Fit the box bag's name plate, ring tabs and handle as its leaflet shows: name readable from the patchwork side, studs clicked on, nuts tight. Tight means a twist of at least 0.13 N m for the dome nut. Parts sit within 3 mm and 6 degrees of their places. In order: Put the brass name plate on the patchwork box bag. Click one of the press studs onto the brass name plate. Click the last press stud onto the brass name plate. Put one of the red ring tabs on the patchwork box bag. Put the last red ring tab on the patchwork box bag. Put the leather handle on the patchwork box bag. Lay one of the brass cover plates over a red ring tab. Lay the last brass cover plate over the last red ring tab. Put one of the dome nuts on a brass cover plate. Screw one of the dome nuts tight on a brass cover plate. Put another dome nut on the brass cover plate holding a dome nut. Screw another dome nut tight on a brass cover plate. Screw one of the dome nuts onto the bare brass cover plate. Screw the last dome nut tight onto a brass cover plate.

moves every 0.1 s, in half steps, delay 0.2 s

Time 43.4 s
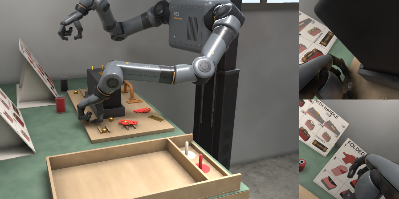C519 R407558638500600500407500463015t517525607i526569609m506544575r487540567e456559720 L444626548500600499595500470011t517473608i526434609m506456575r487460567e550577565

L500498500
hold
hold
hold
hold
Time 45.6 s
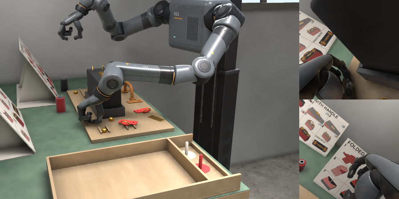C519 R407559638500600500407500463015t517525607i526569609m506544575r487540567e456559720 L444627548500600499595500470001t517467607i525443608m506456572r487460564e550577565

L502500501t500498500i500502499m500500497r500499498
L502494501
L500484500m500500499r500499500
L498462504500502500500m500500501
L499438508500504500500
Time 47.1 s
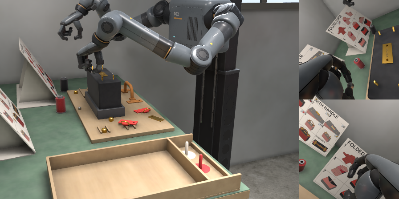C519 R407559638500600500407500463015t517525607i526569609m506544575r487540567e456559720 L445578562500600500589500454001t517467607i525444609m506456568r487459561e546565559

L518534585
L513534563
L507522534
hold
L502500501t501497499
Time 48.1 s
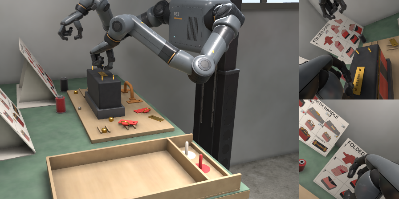C519 R407558638500600500407500463015t517525607i526569609m506544575r487540567e456559720 L452583587500600500589500454001t517467607i525443609m506456566r487458559e550575564

hold
L500500500
hold
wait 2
L500502500501500498500
L500504500
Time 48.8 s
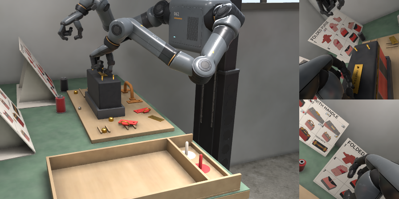C519 R407558638500600500407500463015t517525607i526569609m506544575r487540567e456559720 L451586587500600500589499454001t517468607i525444609m506456568r487458561e551576564

L500504500
hold
L500502500
L500504500
hold
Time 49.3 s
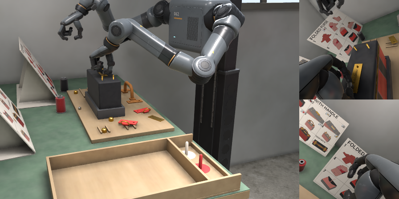C519 R407558638500600500407500463015t517525607i526569609m506544575r487540567e456559720 L451587587501600500589499454001t517468607i525444609m506456568r487458561e551576564

L502502501
L502504501
hold
L501504498
L500500500
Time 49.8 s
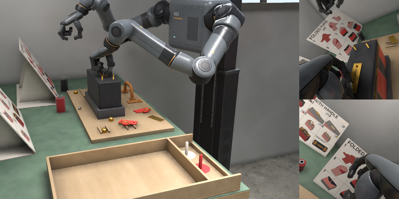C519 R407559638500600500407500463015t517525607i526569609m506544575r487540567e456559720 L451588587501600500589499454001t517468607i525443609m506456568r487458561e551577564

hold
hold
hold
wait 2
Lt501498500i500503498
L503498499t500499500i500501499
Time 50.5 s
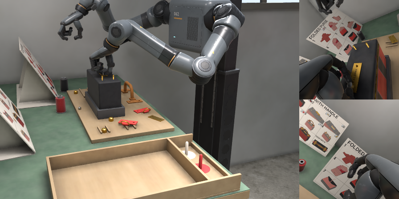C519 R407559638500600500407500463015t517525607i526569609m506544575r487540567e456559720 L451588587501600500589499454001t517468607i525444609m506456568r487458561e551577564

Lt500501500i500499500
Li500499500
Lt500502500i500498500
Lt500503500i500498500
L500500500i500498500
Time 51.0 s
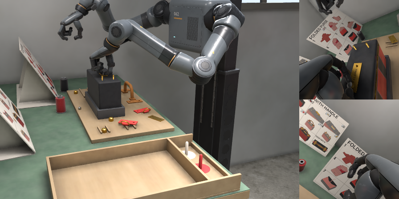C519 R407559638500600500407500463015t517525607i526569609m506544575r487540567e456559720 L451588587501600500589499454003t517469608i525442610m506456568r487458561e551577564

Lt500501500i500498500
Lt500499500i500497500m500500502r500501502
L500494500m500500504r500501504
L500488500m500500505r500501504
L504484502499500502500m500500504r500500504
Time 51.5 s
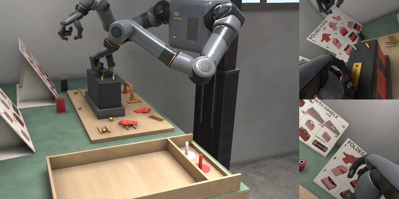C519 R407559638500600500407500463015t517525607i526569609m506544575r487540567e456559720 L451588587501600500589499454007t517470608i525438610m506456569r487459562e551577564

L505482502t500498500i500503499m500500503
L505488502501500503500t500495500i499506499
L502494501
Li499505500
Lt500497500i499505500
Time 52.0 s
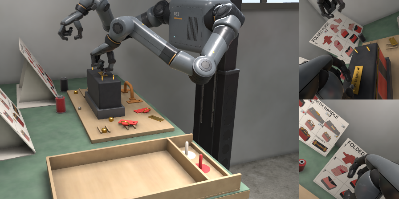C519 R407558638500600500407500463015t517525607i526569609m506544575r487540567e456559720 L452584587500600500588500453002t517467608i525441609m506456575r487459566e551576564

Li499505500
Lt500497500i499505500
Lt500496500
Lt500496500
L500504500t500495500
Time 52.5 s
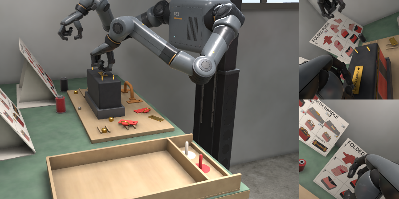C519 R407558638500600500407500463015t517525607i526569609m506544575r487540567e456559720 L452584587500600500588500453000t517463608i524449609m506456575r487459566e551576564

L500510500t501499499i500502499
L500514500t501498498i500503498m500500498r500500498
L500514500m500500497r500500497
L502516501t501495498i500505497
L502518501t501492497i499508496m500500497r500500497
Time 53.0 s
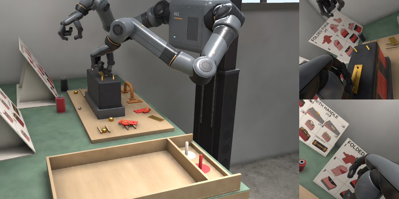C519 R408558638500600500407500463015t517525607i526569609m506544575r487540567e456559720 L452586587499600500589501453000t517461607i524450609m506456574r487459566e552577564

L500518500t501491496i499509495m500500497r500500497
Lt502492497m500500497
Lm500500497r500500497
Lm500500497
L499516497m500500497r500499497
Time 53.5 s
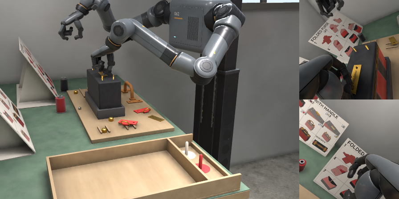C519 R408558638500600500407500463015t517525607i526569609m506544575r487540567e456559720 L452586587499600500589501453000t517460606i524451607m506456569r487459561e552577564

L499520497m500500497
L499522497m500500497r500499498
Lm500499498r500499498
Lm500499498
hold
hold
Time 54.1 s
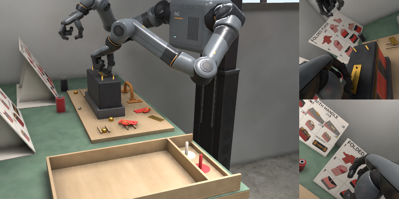C519 R408558638499600500407499463015t517525607i526569609m506544575r487540567e456559720 L452586587498600500589502453000t517460606i524451607m506455564r487458557e552577564

L499526497
L499530497
Li499507497
hold
hold
R506502463500492500500 L505502480
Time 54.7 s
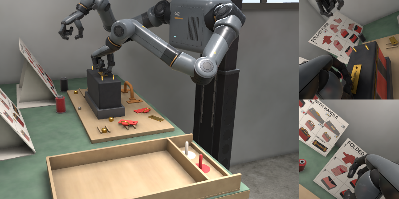C519 R408558638499600500407499463015t517525607i526569609m506544575r487540567e456559720 L452586587498600500589502453000t516460605i524451607m506455563r486457556e552577564

R516506430500480500500t500503499i500497499m500500499r500500499 L511476461500498496500
R523522411501458498500t500502500i500498500m500500501r500500501 L517454433
R529540412500440500500i500498500m500499500r500500499 L526444413500498500500
R528554429500432500500t501504499i500496499m500500498r500500498 L530446404500496500500i499506496m500500501
R521566444498430499500t500499500i500499500m500499500r500501500 L530452404t502493497
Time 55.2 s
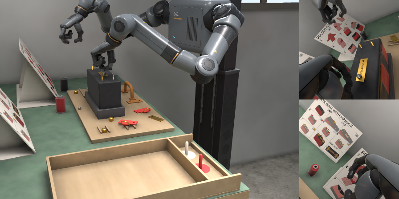C519 R412562623500600501418500443012t517526607i526567608m506544575r487540567e454559714 L455580577500600500589500454000t516459607i524451608m506455563r486457556e553575561

R515570452498430499500t500503499i500496499m500500499r500500499 L529454401499496497500r500500501
R514572456498430499500t499499501i500501501m500500502r500500502 L527456398499496497500
R513570457498430499500 L529460397501496498500t502494498i500505497m500500499r500499500
R513568457498430499500r500500501 L531464398501496498500t501499499i500500499m500500498r500499498
R515568458498430499500 L530472395498496499500t501500500i500499500m500501501r500500501
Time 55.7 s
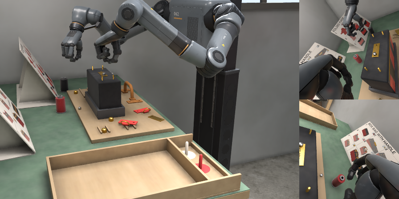C519 R417580608500600501471501404009t517528607i526564608m506544574r487540566e455564709 L463567549501600500591499458000t516459607i524451608m506455564r486457557e557566552

R514570456498430499500 L531482393t501500499i500500499m500501504r500502503
R513572453500430500500 L529492397m500501505r500502504
R513576451500432500500 L526500409501498498500r500501503
R514584449499434502500 L516502446m500500502
R516586450497440501500 Lr500500501
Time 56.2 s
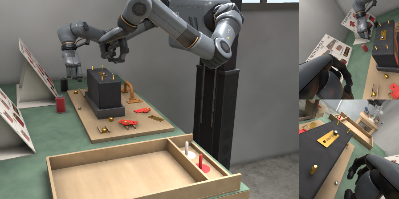C519 R421599596500600501537501407011t517527607i526565609m506544575r487540567e454564694 L471561521501600500592499460000t516461607i524450608m506456567r487459559e560556546

R513580462499464502500
R508566477499486502500
R501538492 L501500503
R498512499
hold
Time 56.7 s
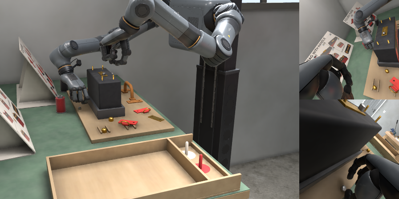C519 R424620585500600500568500427011t517527607i526565609m506544575r487540567e458561670 L473561516502600500592498461000t516461607i524450608m506456568r487459561e560553545

R500500500
hold
R502502496
R503506493
R503508493
R499508497
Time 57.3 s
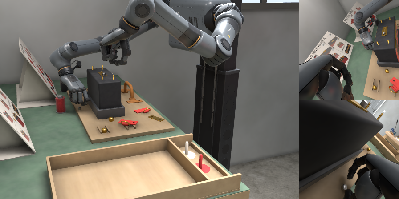C519 R424621585500600500568500426011t517527607i526565609m506544575r487540567e459561669 L473562516502600500592498461000t516461607i524450608m506456568r487459561e560553545

R500510500 Lt501498500
R500512500
R500512500
R500510500
R500512500
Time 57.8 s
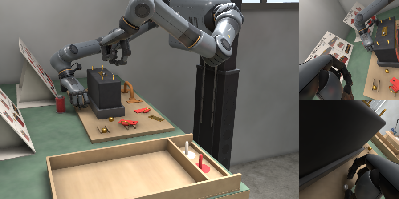C519 R424623584500600500568500426011t517527607i526565609m506544575r487540567e460561667 L473562516502600500592498461000t516460607i524450608m506456568r487459561e560553545

R500512500
R499510502
R502510501
R500500500
hold
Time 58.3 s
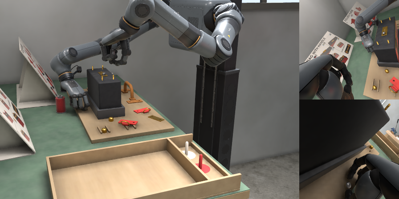C519 R424626584500600500568500426011t517527607i526565609m506544575r487540567e461561666 L473562516502600500592498461000t517460607i524449608m506456568r487459561e560553545

R500500500
hold
Rt501500500
hold
hold
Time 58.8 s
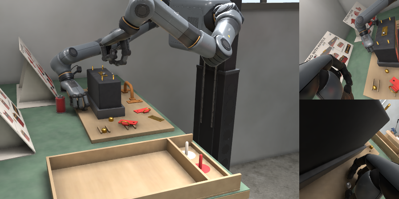C519 R424626584500600500568500426011t517527607i526565609m506544575r487540567e461561666 L473562516502600500592498461000t517460607i524449608m506456568r487459561e560553545

Lt501499499
Rt500504500i500496500
Rt500505500i500495500
hold
Ri500495500
Ri500495500
Rt500501500i500495500
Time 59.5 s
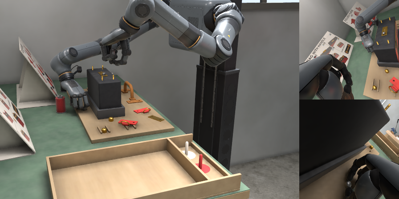C519 R424626584500600500568500426004t518532607i525561609m506544575r487540567e461561666 L473562516502600500592498461000t517460607i524449608m506456568r487459561e560553545

Rt500498500i500499500
Rt500501499i500499499m500500498r500500499
R499502502t500503498i500498498m500500497r500500497
hold
Rt501504499i500496499m500500497r500500497
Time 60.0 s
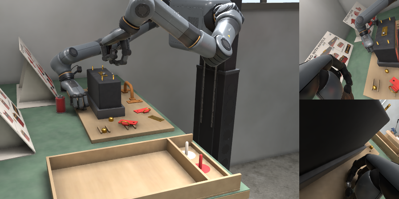C519 R424626584500600500568500426002t517532607i525557608m506544574r487541566e461561666 L473562516502600500592498461000t517460607i524449608m506456568r487459561e560553545

Rm500500497r500500497
Rt501503500m500500497r500500497
Rm500500497r500500497
Rm500500497r500500497
R500498500m500500497r500501498
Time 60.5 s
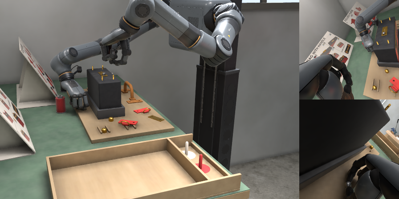C519 R424626584500600500568500426001t517533607i525557609m506544570r487541561e461561666 L473562516502600500592498461000t517460607i524449608m506456568r487459561e560553545

R500492500
R500478500t501504498i500496498m500501498r500501499
R500456500
R500432500
R502406501499502497500
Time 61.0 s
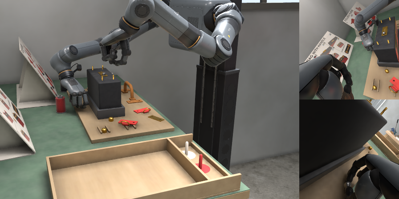C519 R424621584500600500568500426001t517533607i525556609m506545566r487542558e460561668 L473562516502600500592498461000t517460607i524449608m506456568r487459561e560553545

R502388501
R502380501500502500500
R510384507500504500500
R531394519501504498500e480482539
R555416534
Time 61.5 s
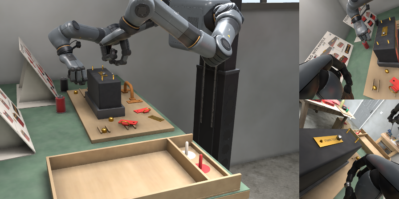C519 R425594584500600499566500425001t517533607i525556609m506545565r487542558e455557673 L473562516502600500592498461000t517460607i524449608m506456568r487459561e560553545

R576452550501502498500
R583486555
R573506546
R553514533
R526510514
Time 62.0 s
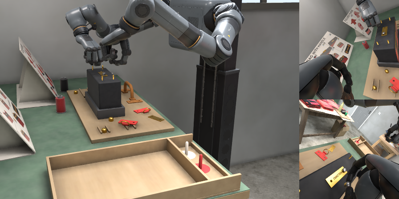C519 R442579595499600499564500423001t517533607i525556609m506545565r487542558e452559689 L473561516502600500592498461000t517460607i524449608m506456568r487459561e560553545

hold
hold
R500502500
R499506502
R497520501
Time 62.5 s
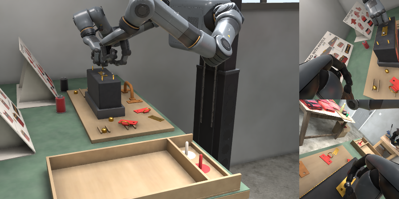C519 R447581598500600500564500423001t517533607i525556609m506545565r487542558e454563695 L473562516502600500592498461000t517460607i524449608m506456568r487459561e560553545

R496526498
R496516498499500502500
hold
hold
hold
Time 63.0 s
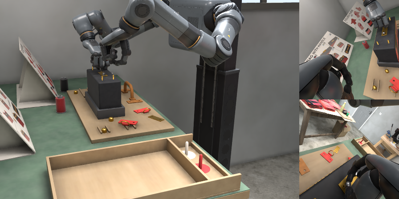C519 R446585598500600499564500423001t517533607i525556609m506545565r487542558e454564695 L473562516502600500592498461000t517460607i524449608m506456568r487459561e560553545

hold
hold
R502502501
R502504501
R502504501 Li500501499
R500504500
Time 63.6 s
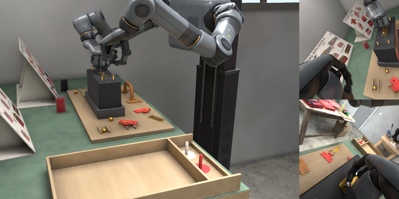C519 R446585598500600499564500423001t517533607i525556609m506545565r487542558e454564695 L473562516502600500592498461000t517460607i524449608m506456568r487459561e560553545

Lt500499500
R500502500
R502502501
R502502501
R500502500
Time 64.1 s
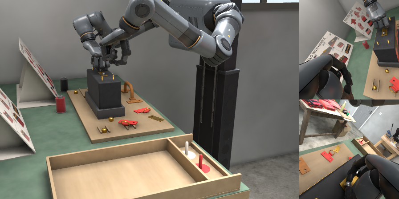C519 R446586598500600500564500423001t517533607i525556609m506545565r487542558e455565695 L473562516502600500592498461000t516461607i524449608m506456568r487459561e560553545

R500504500
R500504500
R500500500t501503500i500496498
hold
hold
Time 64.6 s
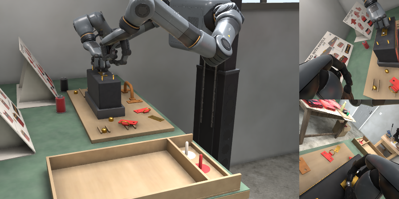C519 R447587598500600499564500423001t517533607i525556608m506545565r487542558e455565696 L473561516502600500592498461000t516461607i524449608m506456568r487459561e560553545

hold
hold
hold
hold
Rt500502499i500498499
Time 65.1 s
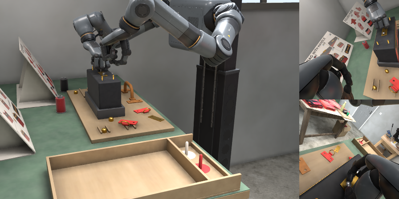C519 R446586598500600499564500423001t517532608i525556608m506545565r487542558e455565696 L473562516502600500592498461000t516461607i524449608m506456568r487459561e560553545

Rt500499500i500501500
hold
Rt500498500i500502500 Lt501498499
Rt500497500i500502500
Ri500502500 Li500502500
Rt500499500i500503500m500500501r500500501
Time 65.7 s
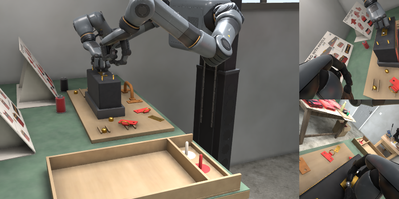C519 R446587598500600499564500423004t517531608i525557609m506545565r487542558e455565696 L473562516502600500592498461000t516460607i524449608m506456568r487459561e560553545

Rt500501500i500503500m500499505r500499504
R500494500m500499507r500499505
R500488500m500499507r500499506
R502484501
R501484503503500499500t500501500i500499500m500500503r500500504
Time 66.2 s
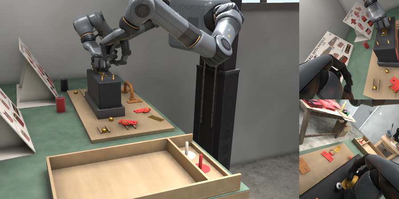C519 R446586598500600499564500423006t517530608i525561609m506544570r487541562e455565696 L473562516502600500592498461000t516460607i524450609m506456568r487459561e560553545

R501490503t500505500i499496500r500500502
hold
Ri499496500
Rt500503500i499495500
hold
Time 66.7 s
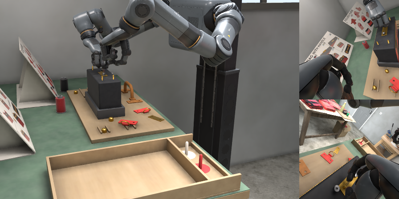C519 R447583598500600501564500423001t517533607i525559609m506544575r487540567e454563695 L473562516502600500592498461000t516460607i524450609m506456568r487459561e560553545

Rt500503500i499495500
R500498500t500503500i499496500
Rt500504500 Li500501499
R500504500t500504500
R500510500t500504500i500499500 Lt501499500
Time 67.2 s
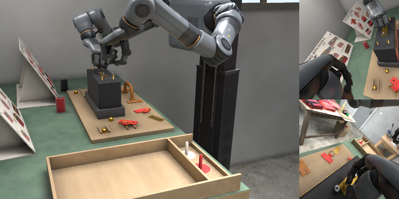C519 R447583599500600501564500423000t517537608i524552609m506544575r487540567e454563695 L473562516502600500592498461000t516460607i524450609m506456568r487459561e560553545

R500514500t501502499i500497499
R502514501m500500497r500500498
R502512501t501502498r500500497
R500510500i500497498m500500497
R500508500i500497498m500500497r500500497
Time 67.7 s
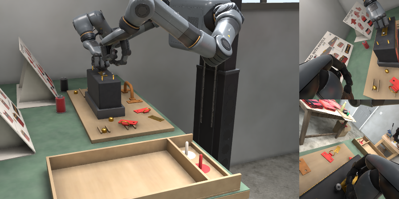C519 R447586598500600501564500423000t517540608i524551609m506544574r487540566e454564695 L473562516502600500592498461000t517461607i524449609m506456568r487459561e560553545

Rt501504498i500496498
hold
hold
R500508500
R500510500
R500512500
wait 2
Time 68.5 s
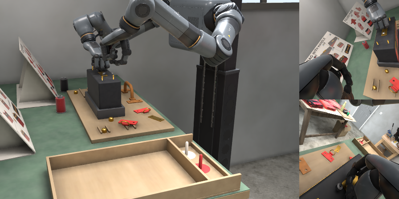C519 R447587599500600500564500423000t517539607i524549608m506544570r487540562e455565695 L473561516502600500592498461000t517461607i524449609m506456568r487459561e560553545

R500514500
R500518500
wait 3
R499492502501504498500t501503500i500499500
R499468502501512498500t501497501i501506502m500500502r500500502
R501466503500536500500t500490501i501513501m500500504r500500504
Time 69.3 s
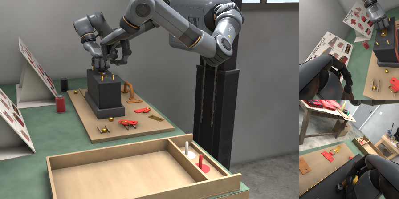C519 R447587599500600500564500423000t517539607i524549607m506544570r487540562e455565695 L473561516502600500592498461000t517461607i524449609m506456568r487459561e560553545

R503478508499560502500t500488502i501515501m500500505r500500504
R503490512499570502500t500491501
R502494510500572500500t500495500
R501498507500572500500
R501500507500572500500
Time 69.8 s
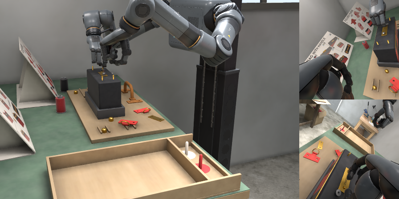C519 R447581600500600500522500402010t517528608i526565609m506544575r487540566e456566703 L473561516502600500592498461000t517461607i524449609m506456568r487459561e560553545

R503500508500572500500 Li500502499
R503500508500572500500
R503500508500572500500
R502502510500572500500
R500502509500572500500
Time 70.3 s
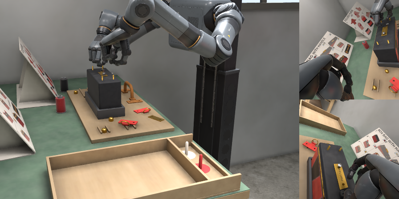C519 R447581603501600500455500411011t517527608i526566609m506544575r487540566e459571707 L473561516502600500592498461000t517461607i524450609m506456568r487459561e560553545

R501502507502572501500
R501504507502574501500
R500506509502572501500 Li500501499
R503512508503560499500e506504459
R502518505503544499500e472460485
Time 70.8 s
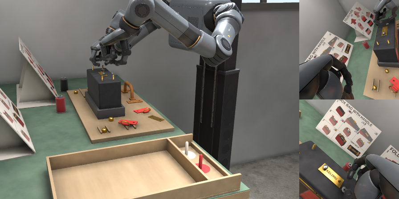C519 R447581605500600498408499461011t517527608i526566609m506544575r487540566e462575698 L473562516502600500592498461000t517461607i524450609m506456568r487459561e560553545

R500514504503524499500e463452503
Re483476503
hold
R500500500
R500500500502500501500
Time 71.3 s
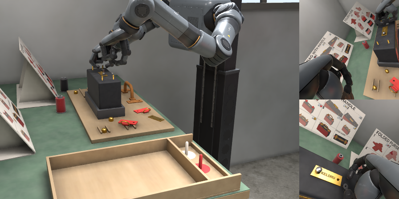C519 R448584606500600499401500488011t517527608i526566609m506544575r487540566e458570693 L473561516502600500592498461000t517461607i524450608m506456568r487459561e560553545

R501504498
R502508496502502501500
R503510499
R502510501
R502512501
